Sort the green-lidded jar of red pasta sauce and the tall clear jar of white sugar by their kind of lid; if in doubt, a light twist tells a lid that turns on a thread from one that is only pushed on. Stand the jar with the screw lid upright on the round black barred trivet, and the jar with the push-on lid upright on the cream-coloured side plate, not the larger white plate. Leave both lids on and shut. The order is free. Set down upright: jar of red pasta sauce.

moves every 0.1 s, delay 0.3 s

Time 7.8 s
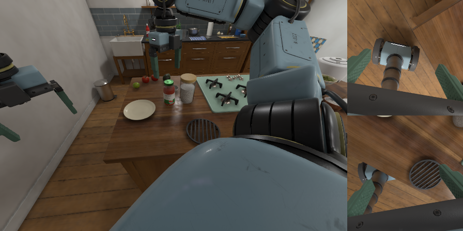C544 R494549362500600499563501578110e566509347 L418557301501600501563499578110e400513229

hold
R500501501500502500500
R500503504500504500500
R499505509500509500500
R499508514500514500500e497506503
R499510516501517500500e497508504
R499510517501518500500
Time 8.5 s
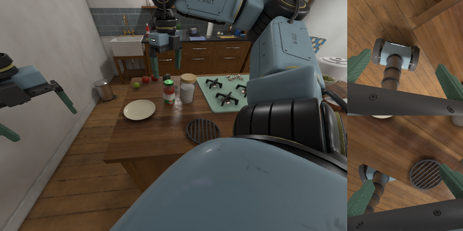C544 R493550364499600499568501573110e565509347 L418557301501600501563499578110e400513229

R498509518501518500500
R498510518500518500500
R498510519500518500500
R499509519501518500500
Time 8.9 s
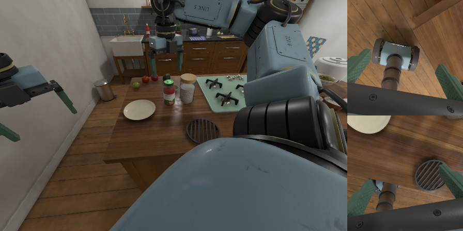C544 R493554372500600500585500552110e563511348 L418557301500600501563499578110e400513229

R499509519501519500500
R499509518501519500500
R499510518501518500500
R499509519501518500500
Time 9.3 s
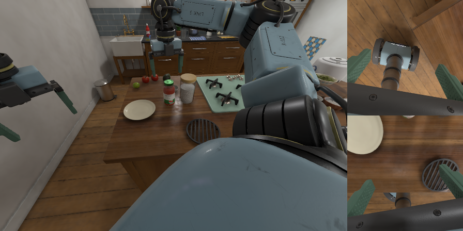C544 R492559380500600501597500526110e560512350 L418557301500600500563499578110e400513229

R499509519500518500500
R498510518500518501500e491506504
R498510518501519500500e492509504
R499511518501519500500e491508504
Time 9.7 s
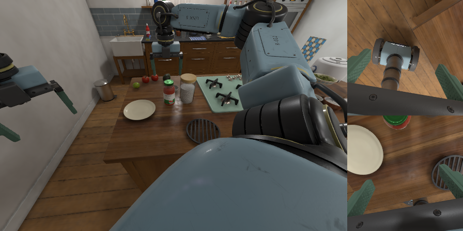C544 R492563388501600501600499498110e557512351 L418557301500600501563499578110e400513229

R499511518501518500500
R499511517501518500500
R499512517500518500500
R499513516500518500500
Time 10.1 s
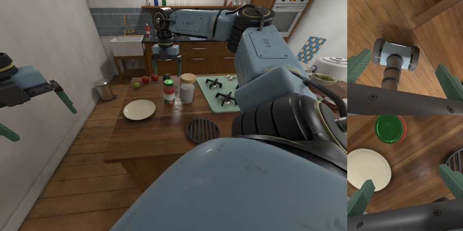C544 R492567396501600502595499470110e552515352 L418557301500600500563499578110e400513229

R499513516501519500500
R499514516501519500500
R499515515500518500500
R499515514500518500500
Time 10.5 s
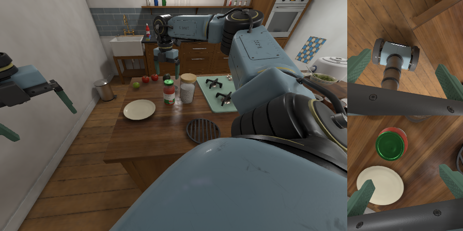C544 R491573404502600502583500444110e547517354 L418556301500600501563499578110e400513229

R499514513501517500500
R500513511501515500500
R500511507501511500500
R500507505500508500500
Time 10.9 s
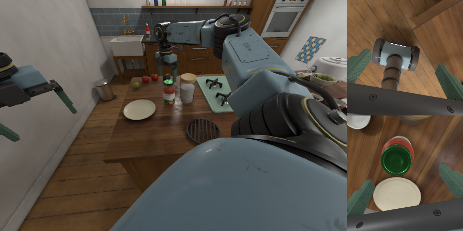C544 R491579410502600502564500423110e541520355 L418557301500600500563499578110e400513229

R500503503500504500500
hold
hold
hold
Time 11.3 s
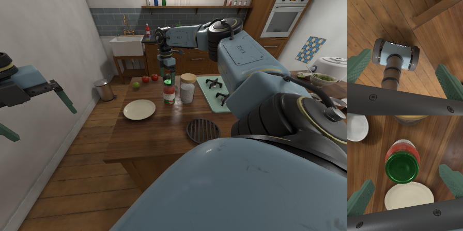C544 R491582412503600502554500416110e538521355 L418557301501600500563499578110e400513229

R503505502
R505511504
R505520505
R503528504
R502531502
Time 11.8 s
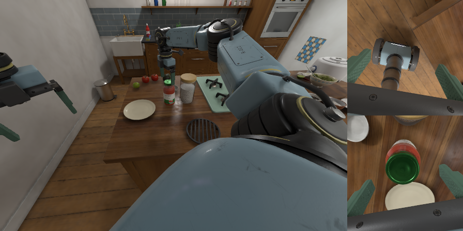C544 R492584413503600502554500416110e539522355 L418557301501600501563499578110e400513229

R501530501e496510501
R501525500
R501520500
R500514500
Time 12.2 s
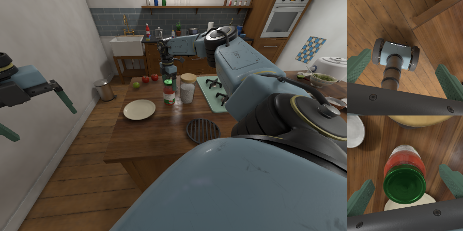C544 R493596414503600502554500416110e537528356 L418557301501600500563499578110e400513229

R500508500
R500503500500501500500
hold
hold
